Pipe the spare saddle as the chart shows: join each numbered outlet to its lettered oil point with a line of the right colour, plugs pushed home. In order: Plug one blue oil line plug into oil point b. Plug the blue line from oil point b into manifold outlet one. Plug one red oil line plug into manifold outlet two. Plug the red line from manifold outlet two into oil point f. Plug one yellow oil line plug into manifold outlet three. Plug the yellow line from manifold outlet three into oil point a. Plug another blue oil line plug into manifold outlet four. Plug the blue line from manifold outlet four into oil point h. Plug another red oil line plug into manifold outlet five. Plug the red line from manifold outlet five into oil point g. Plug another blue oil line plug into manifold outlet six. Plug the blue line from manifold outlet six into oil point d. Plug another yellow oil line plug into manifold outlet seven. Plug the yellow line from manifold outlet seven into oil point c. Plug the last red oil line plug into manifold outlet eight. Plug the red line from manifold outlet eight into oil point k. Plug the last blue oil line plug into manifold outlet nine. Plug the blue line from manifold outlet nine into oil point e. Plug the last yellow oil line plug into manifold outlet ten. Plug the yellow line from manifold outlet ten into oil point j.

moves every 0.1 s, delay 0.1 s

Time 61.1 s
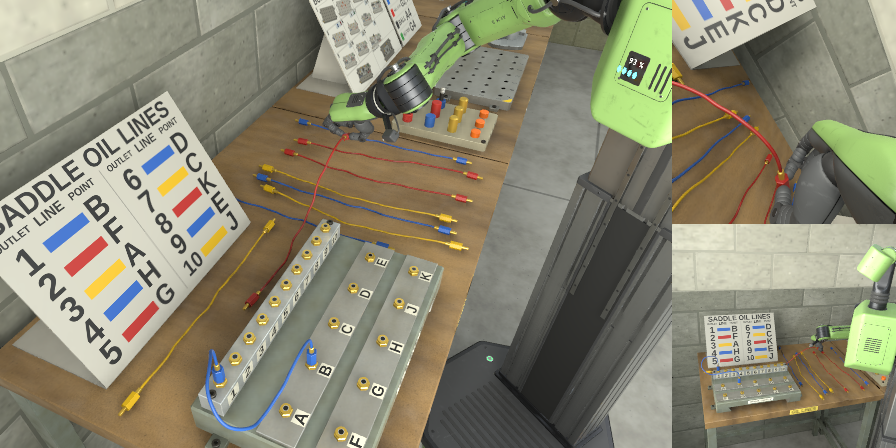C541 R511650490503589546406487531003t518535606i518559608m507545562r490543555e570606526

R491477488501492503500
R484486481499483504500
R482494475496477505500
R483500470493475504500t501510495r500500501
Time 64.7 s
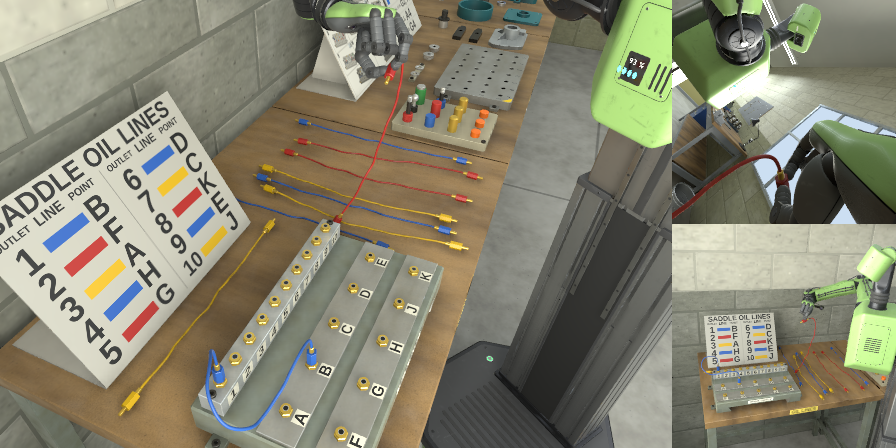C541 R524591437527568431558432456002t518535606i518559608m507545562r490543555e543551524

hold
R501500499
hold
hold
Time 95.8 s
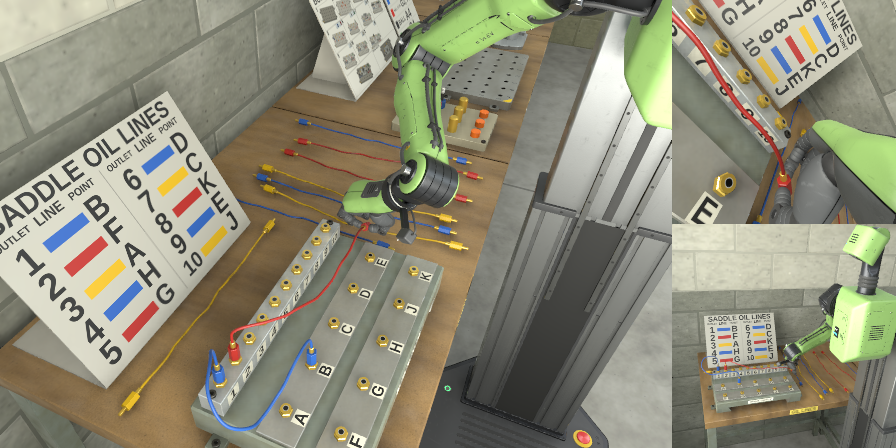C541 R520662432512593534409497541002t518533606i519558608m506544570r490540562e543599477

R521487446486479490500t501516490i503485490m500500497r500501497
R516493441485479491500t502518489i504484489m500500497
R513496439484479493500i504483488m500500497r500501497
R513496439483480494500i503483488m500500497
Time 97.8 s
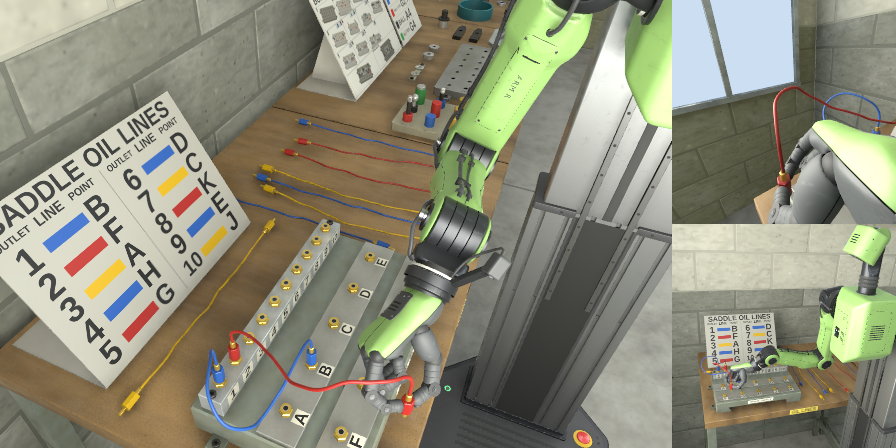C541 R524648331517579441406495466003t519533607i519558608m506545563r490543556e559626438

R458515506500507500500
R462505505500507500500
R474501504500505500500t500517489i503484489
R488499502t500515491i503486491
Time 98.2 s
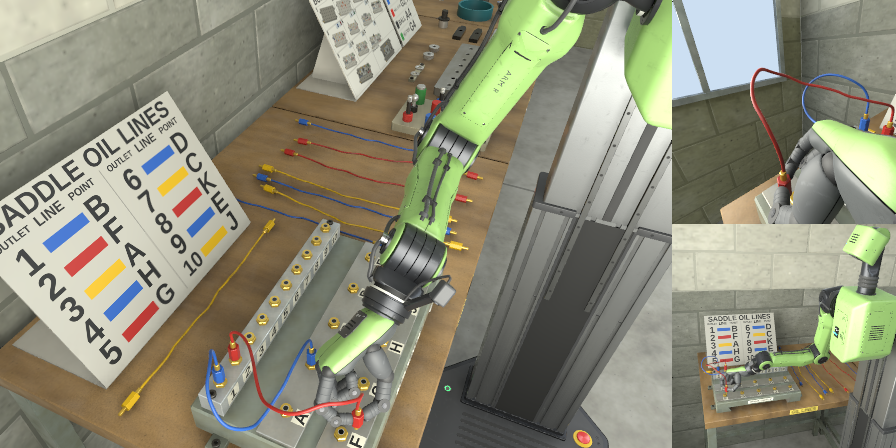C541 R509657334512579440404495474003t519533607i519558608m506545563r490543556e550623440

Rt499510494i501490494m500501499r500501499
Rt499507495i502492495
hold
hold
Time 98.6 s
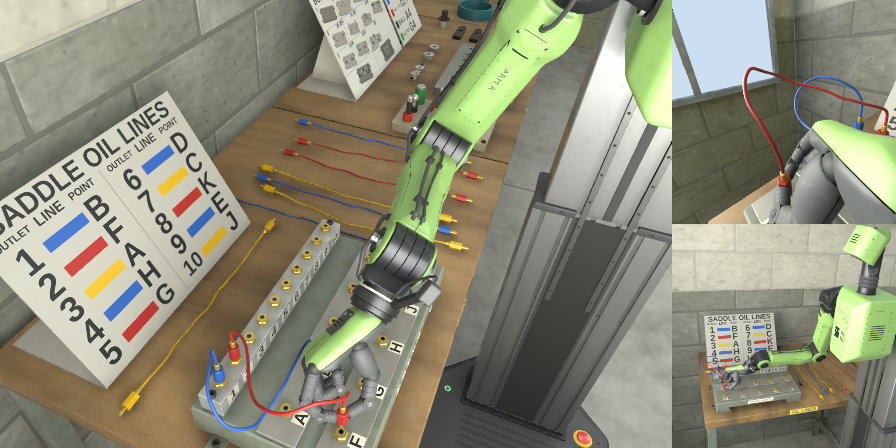C541 R506657334511579440403495476003t518533607i518558608m506545562r490544555e548623440

hold
hold
R501504500500501498500
R501509500499502497500
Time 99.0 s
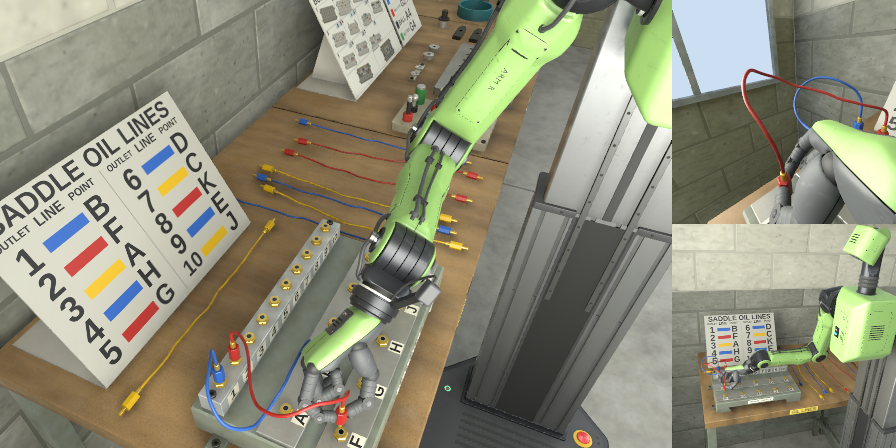C541 R506657334511579440403495476003t518534606i519558608m506546562r490544555e548623440

R501509500
R501506500
R501505500
R500506500
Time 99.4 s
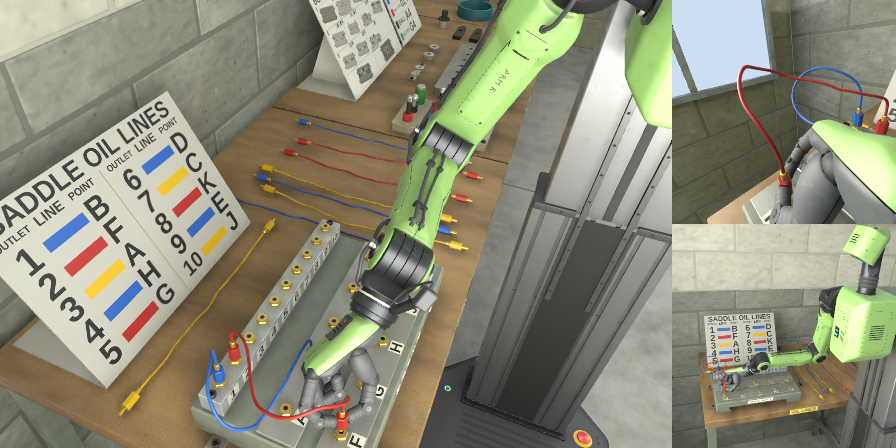C541 R506660334512578439403497477003t518534606i519558608m506546562r490544555e549623439

R500506500500499500500
R500506500
R500508501t500508496i501490495r500499501
R500509502t501510495i502489494
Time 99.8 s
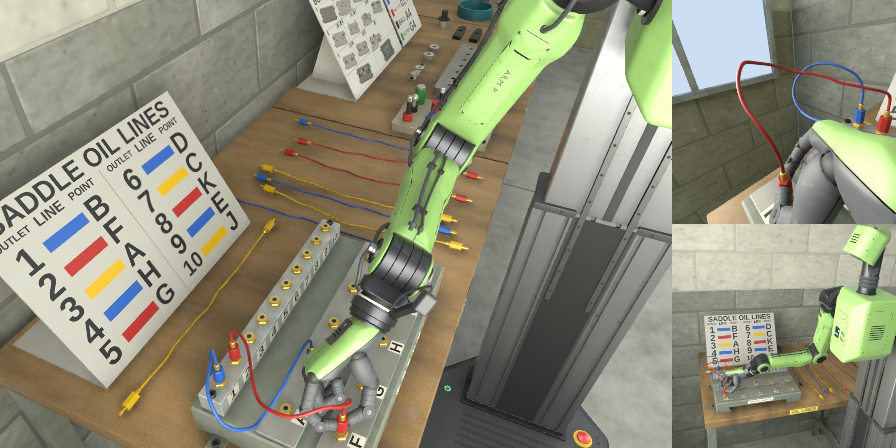C541 R506662334512578439403497477003t518534606i519558608m506546562r490544555e550623439

Rt501512494i502487492
Rt501514493i503485491
R500504501t500515492i500484490
Rt501517490i501482488
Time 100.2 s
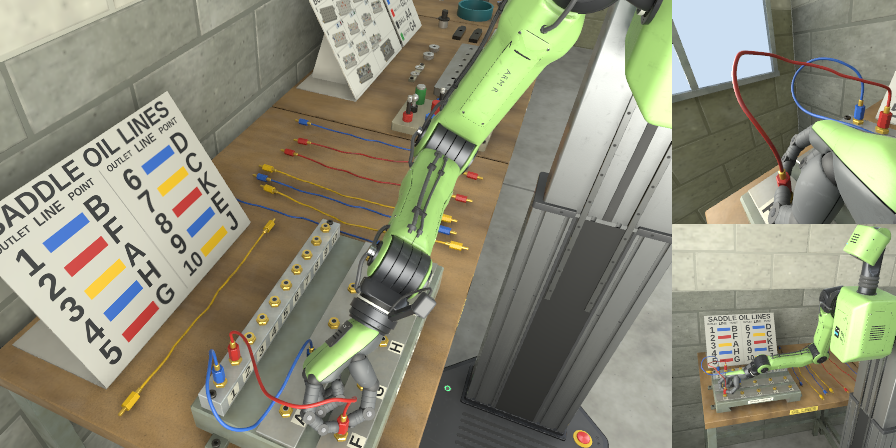C541 R506664334513578439403497476003t519534606i522558608m506546562r490543556e550623439

hold
R500504501t502518489
R500502500502502498500i505481487
R500500499503503497500i504481487
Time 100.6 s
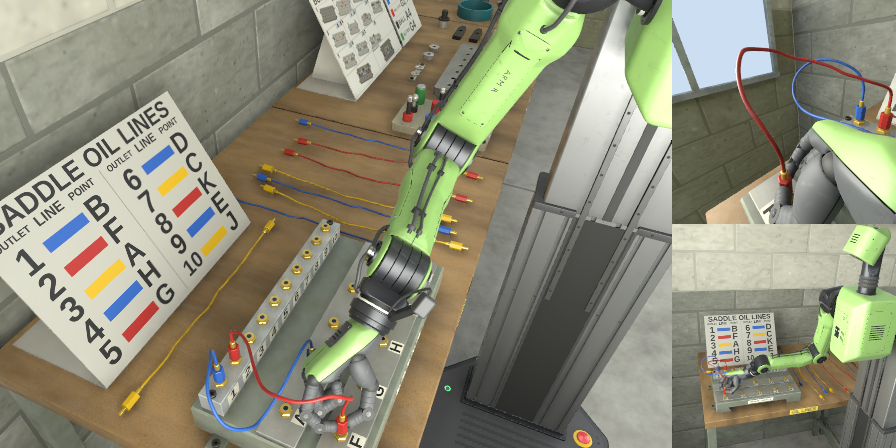C541 R506664334513578438403497476003t518534606i518558608m506546562r490543556e550624439

R500501499t501519489
R500503500
R501506502
R501509502
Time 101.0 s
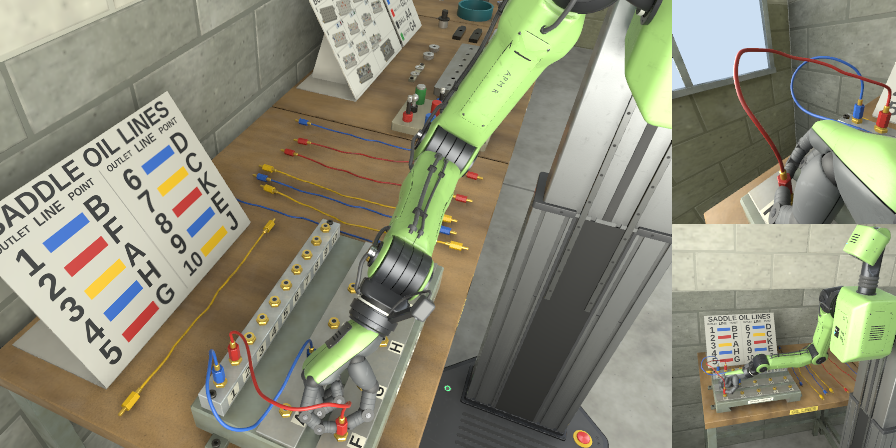C541 R506664334513579440402499479003t518534606i519558608m506546562r490543556e550624438

R501512503
R501514503
R501515503502500499500
R501513503
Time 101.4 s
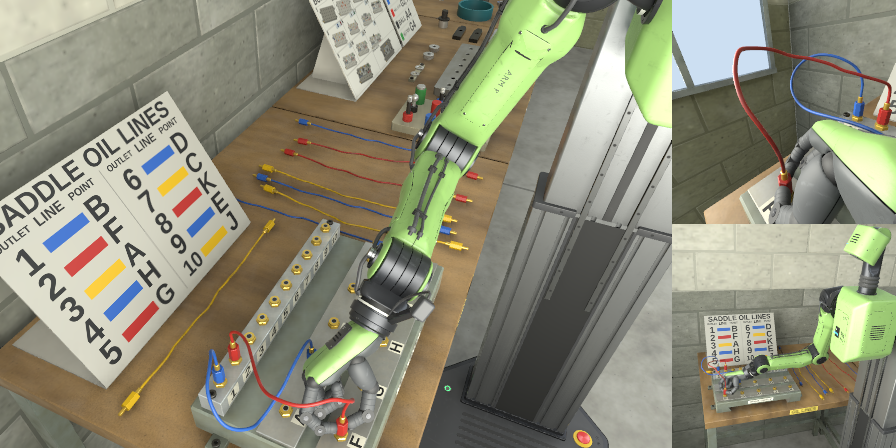C541 R506665334513578439402499478003t518534606i519559607m506546562r490543556e551624438

R501514504502500499500
R501515504
R501514504502500499500
R501511503
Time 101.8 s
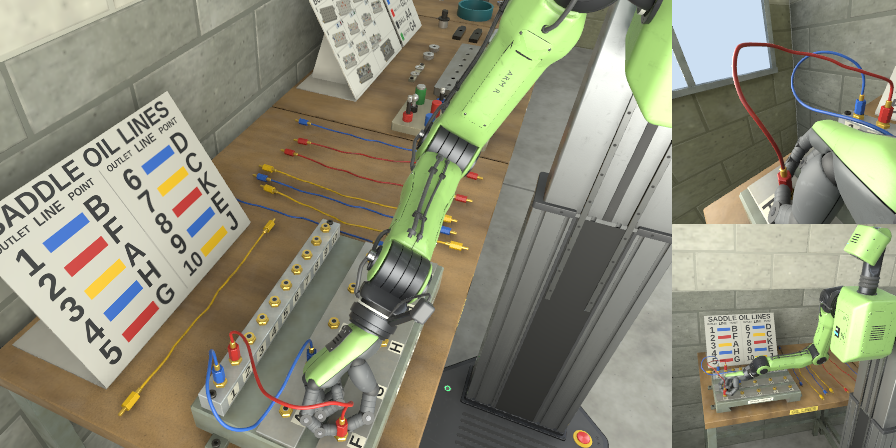C541 R506666334513579439403499477003t519535605i519559607m506546562r490543556e551624438

R500506502
R499502500
R499499499501501499500
R499498499
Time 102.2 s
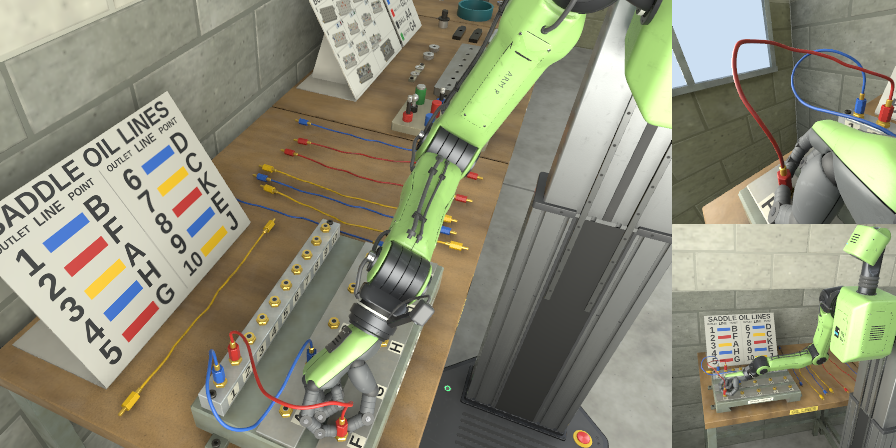C541 R506666334513579440403499478003t519534605i519559608m506546562r490543556e551624438

R500502500
R500506501t501517490i503482488
R501509502t502519488i504481486
R501510502
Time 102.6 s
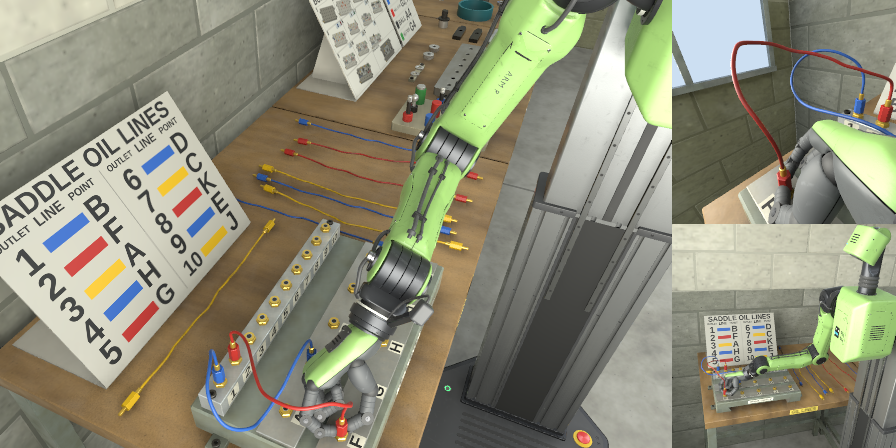C541 R506666334513579440402499478003t519534606i519559608m506546562r490543556e551624438

R500507501
R500504501i504480487
R500503501
hold
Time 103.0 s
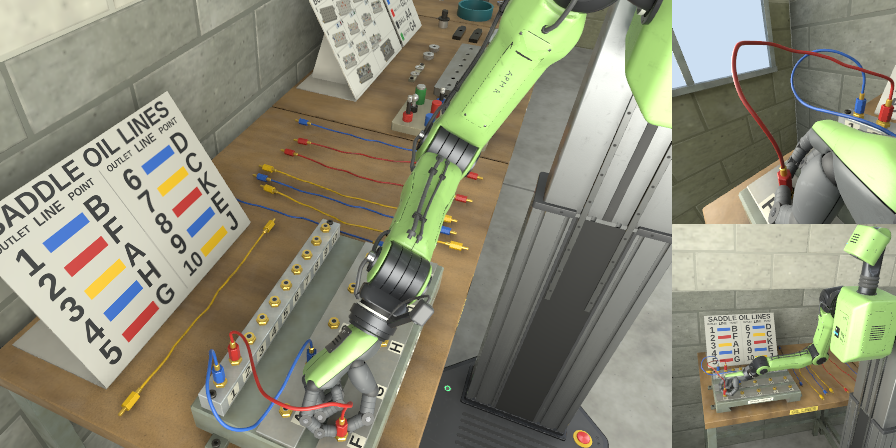C541 R506666334513579440402499478003t519534605i518559608m506546562r490543556e551624438

hold
Rt501510495i502489494
Rt500499500i500499500
Rt500498500i500501500
Rt500497500i500503500
R500502500t500496502i500504500
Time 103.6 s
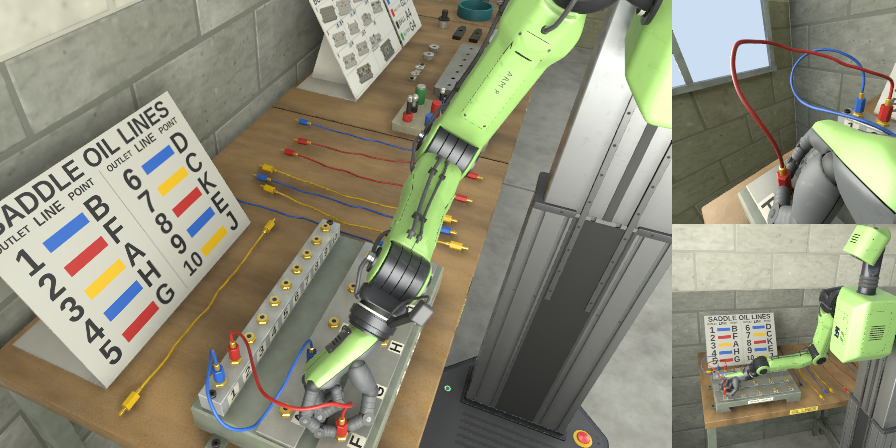C541 R506667334513579440402500478005t519533605i519559608m506546562r490543556e551624438

Rt499493500i499509500m500499503r500499502
Rt499495501m500498507r500499505
Rt499497500i499505500m500498508r500499505
Ri499501500m500499507r500499506
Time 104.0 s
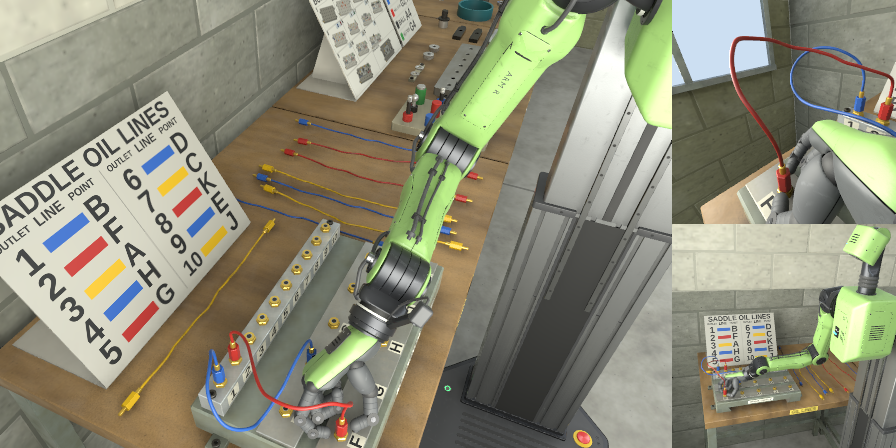C541 R506667334513579440402500478014t518526606i518568607m506544567r490542559e551624437

Rt499500500m500500505r500499505
R499493503m500500504r500499504
R498479509500501501500
R503471519500500502500
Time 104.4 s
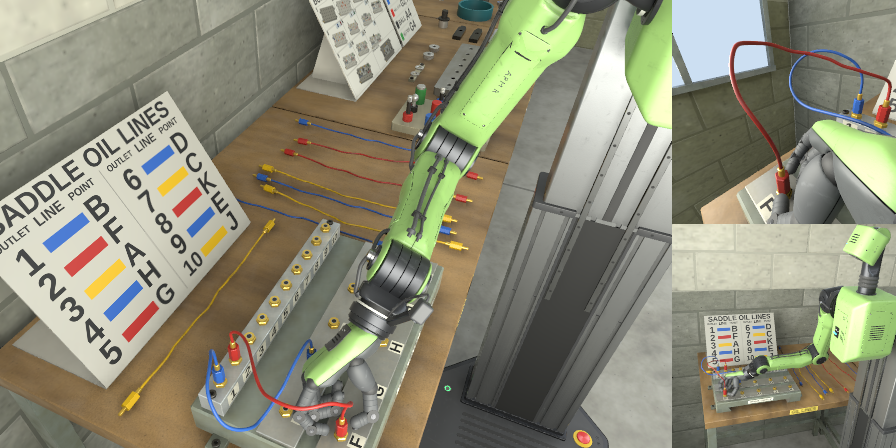C541 R506665335513579440402500479014t517526606i517568607m506543573r490541565e551624438

R513472531500498501500r500500501
R525481540500495500500
R535491546502492498500
R539497549504490498500
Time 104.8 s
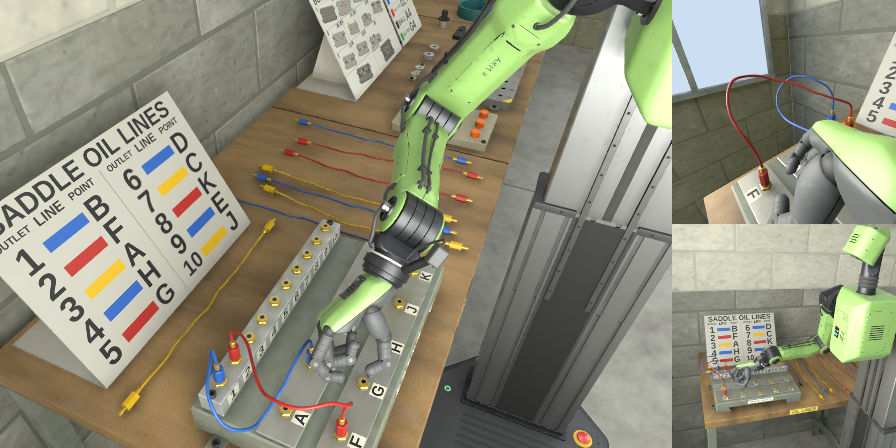C541 R513655349514580441403498474014t517526606i517568607m506543574r490540566e545616454

R538499549506488497500
R523498542509486502500
R498497530514485510500
R477496520517486516500
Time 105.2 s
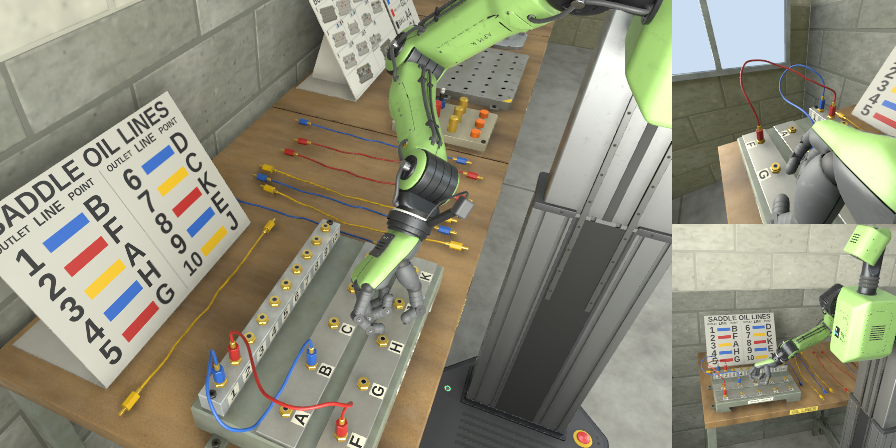C541 R525654368522586454410501457014t517526606i517568607m506543574r490540566e539600473

R467496514518487519500
R466495512517488519500
R468494512516489518500
R473494511514491515500
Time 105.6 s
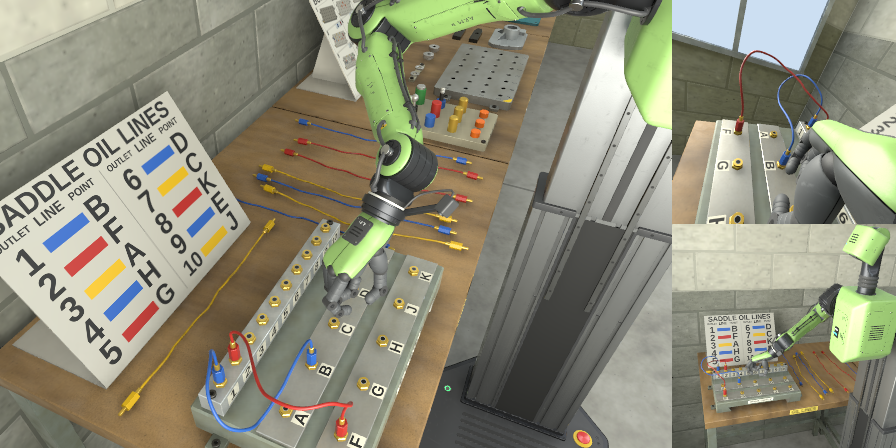C541 R511652375504598480421491440014t517526606i517568607m506543574r490540566e522586471

R478495508511493512500
R485496505508496508500
hold
hold
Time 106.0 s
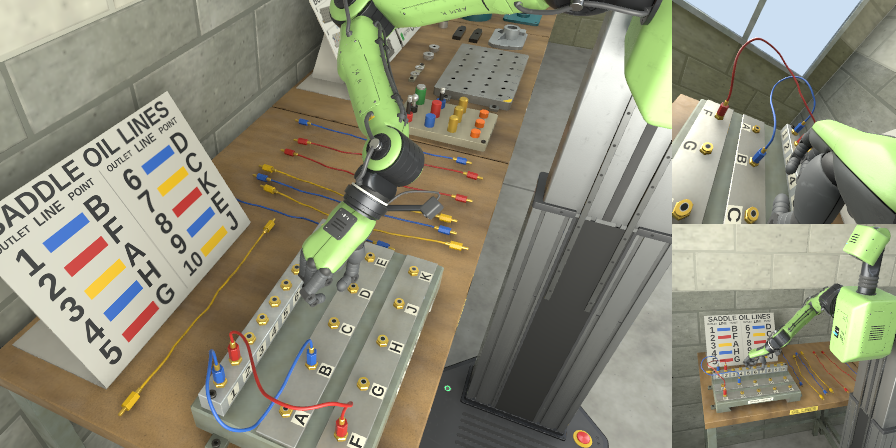C541 R502650379489599494428488432014t517526606i517568607m506543574r490540566e515578468

R500500500500500500500
R500500500
hold
B499500496
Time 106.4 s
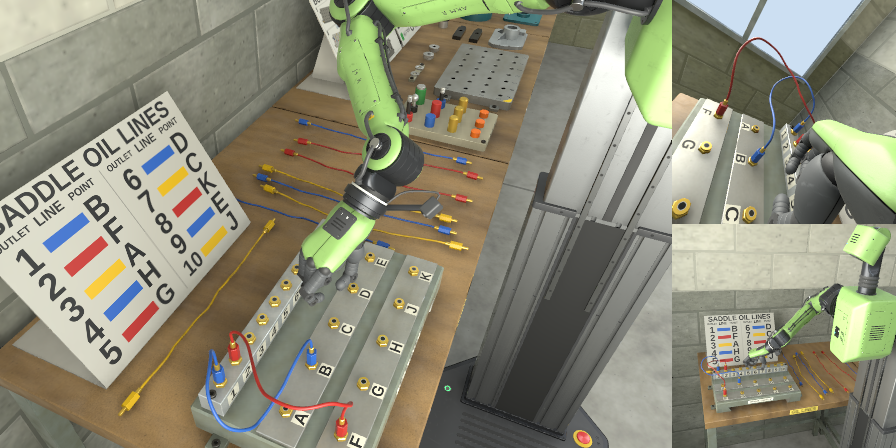C541 R502650379489599494428488432014t517526606i517568607m506543574r490540566e514577467

B495500484
B490500466
B485501450
R501499503 B482501439
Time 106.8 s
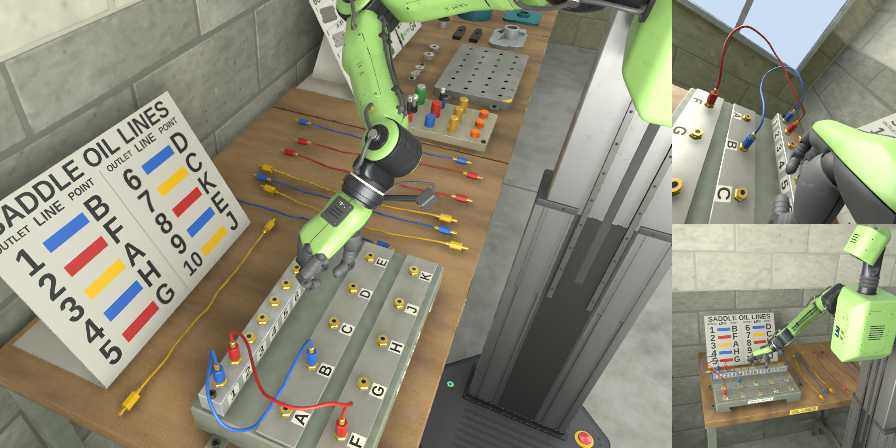C541 R500650389489599496424489436014t517526606i517568607m506543574r490540566e518577474

B480501435
R500500500 B480501435
R500500499 B482501439
B485501449
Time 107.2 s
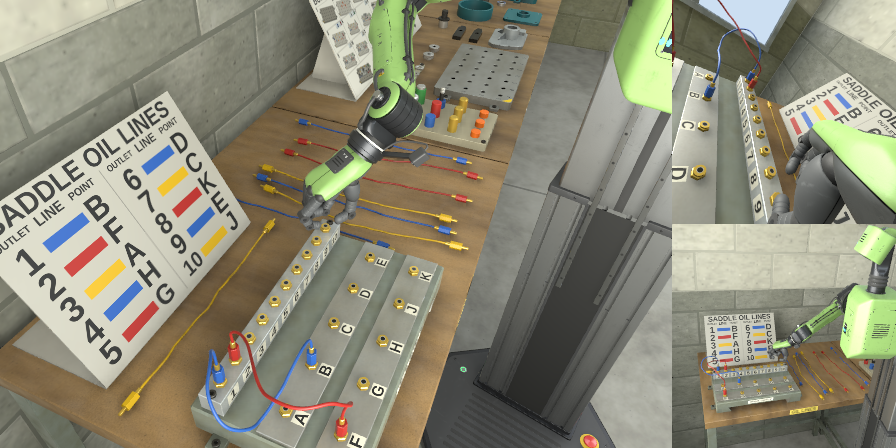C541 R501650421488599497413488452014t517526606i517568607m506543574r490540566e533577500

B489500465
B494500483
R499500497
hold
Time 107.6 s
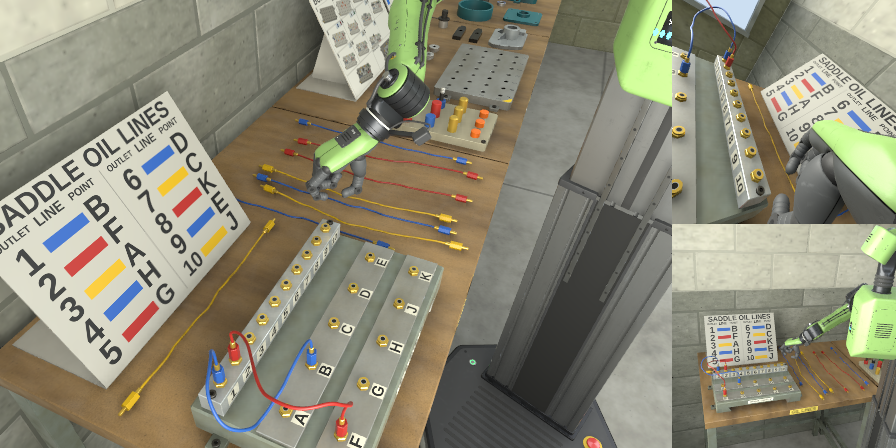C541 R504650436488599498409488460014t517526606i517568607m506543574r490540566e545577514

hold
hold
hold
R491505508505496502500
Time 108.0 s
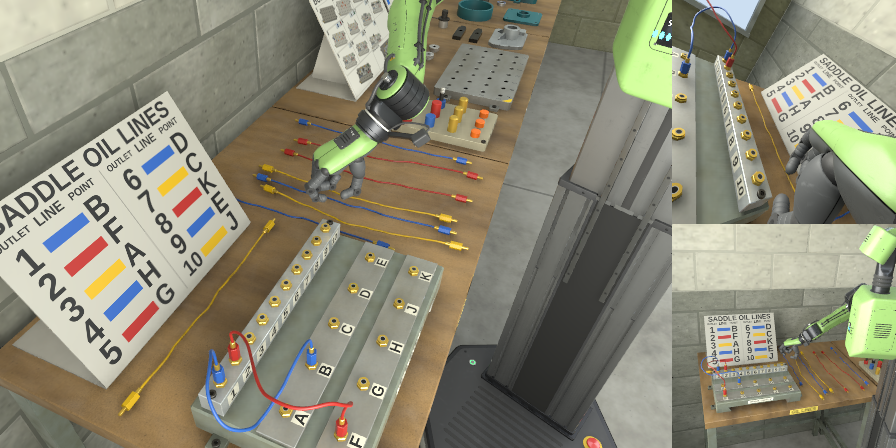C541 R503650435488599498409488460014t517526606i517568607m506543574r490540566e545577514

R479512516511492504500
R471518525514488505500
R467522533516486505500
R465524539517484505500
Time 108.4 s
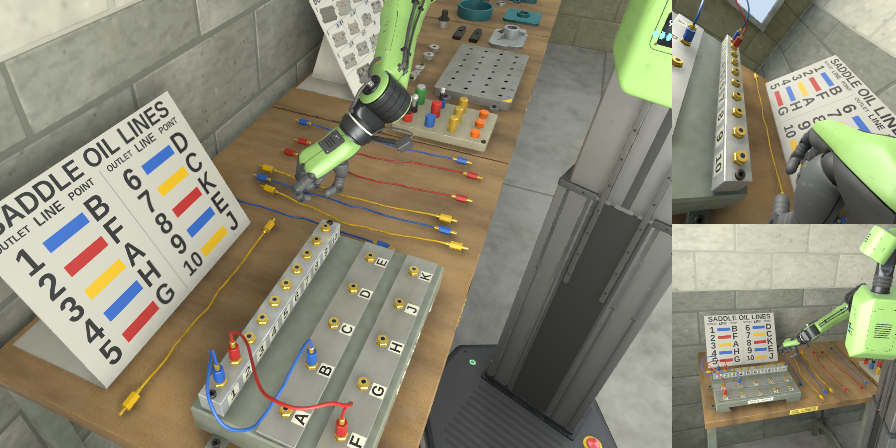C541 R494656444481598512416490446014t517526606i517568607m506543574r490540566e544575514

R465524542516483505500
R466523545515482505500
R468521547513483505500
R471518545511484505500
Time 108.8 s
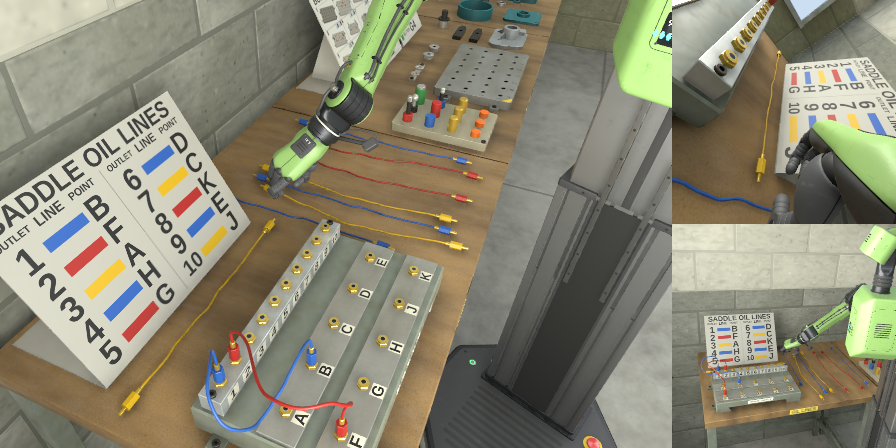C541 R478666463469591527433500426014t517526606i517568607m506543574r490540566e542574514

R475514542509486505500
R481510535506489504500
R487507527504492503500
R493504514503496502500
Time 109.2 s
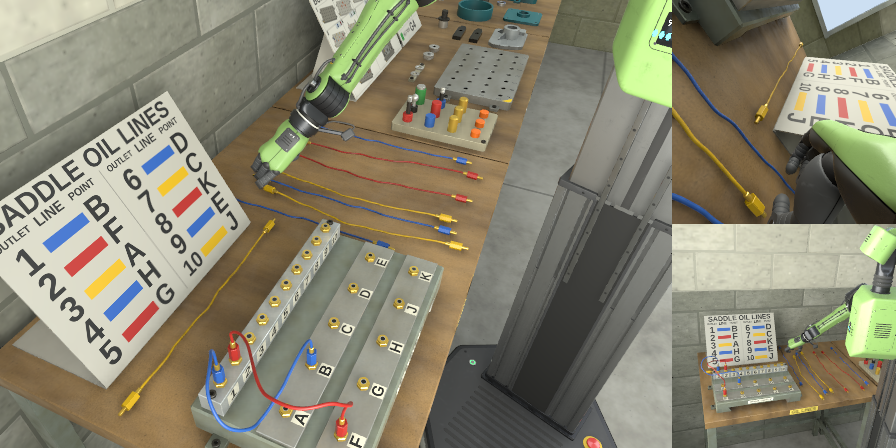C541 R468671480458585530448505415014t517526606i517568607m506543574r490540566e544576514

hold
hold
R500499499500500500500
hold
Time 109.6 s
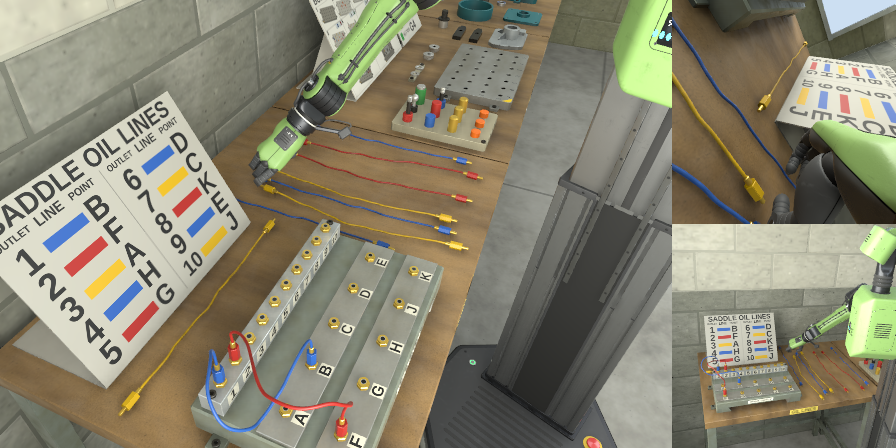C541 R467672483456584531450506413014t517526606i517568607m506543574r490540566e544577514

R500501501
R501507502499499501500
R501514502498499503500
R502519502498499504500
R501521501499499504500
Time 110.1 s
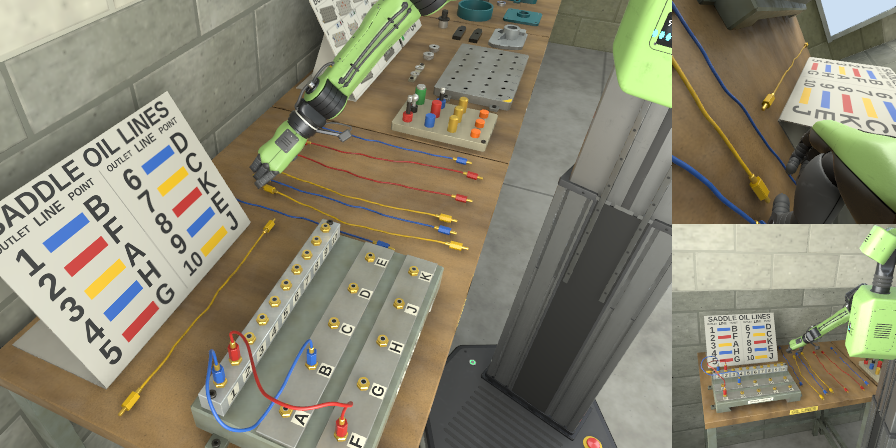C541 R467675483454584529451504413014t517526606i517568607m506543574r490540566e547581513

R500519501499500503500
R500515500499501502500
R500508499500500501500
R500503499
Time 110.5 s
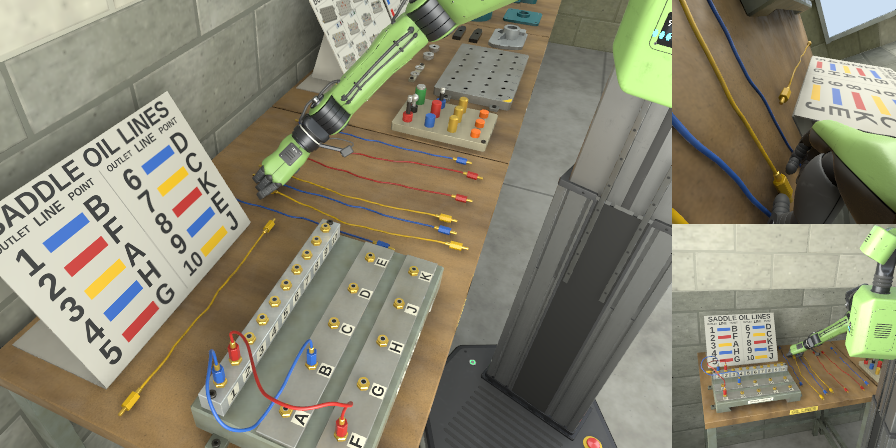C541 R467682484450582528451500413014t517526606i517568607m506543574r490540566e552592509

R500501500500500500500
hold
Rt501504500i500496501
R500501500t501505500
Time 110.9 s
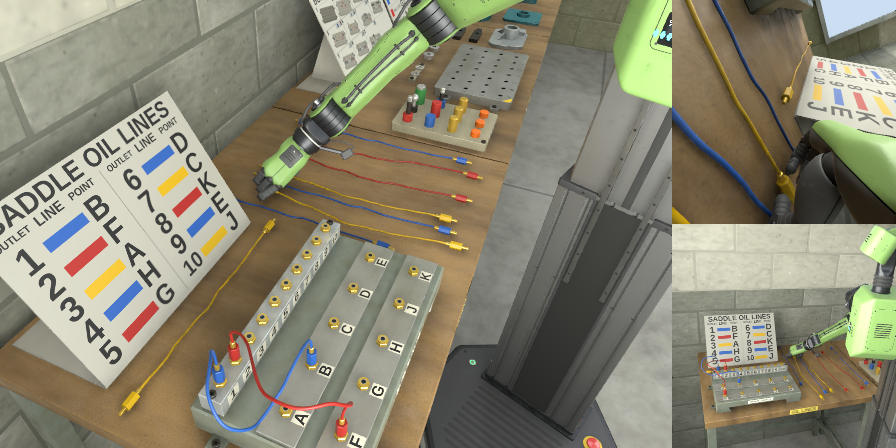C541 R467683484450582528451500413014t516526606i517568607m506543574r490540566e552593509

R500502500i501495500
Ri501495500
Ri500495500
Rt500502500i500495500
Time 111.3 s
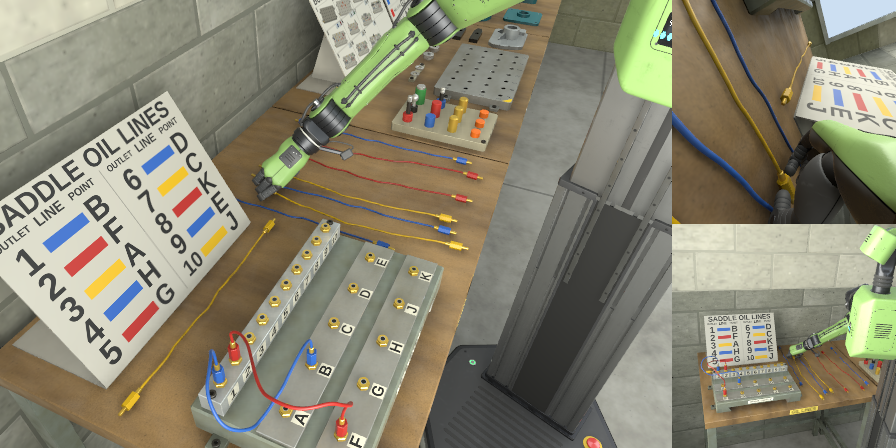C541 R467683483449582528451499413008t517531606i518564607m506543574r490540566e552593508

Ri501495500
Rt501503500
Ri500498500
R501502503501499500500t501501499i500498499m500500499r500500499
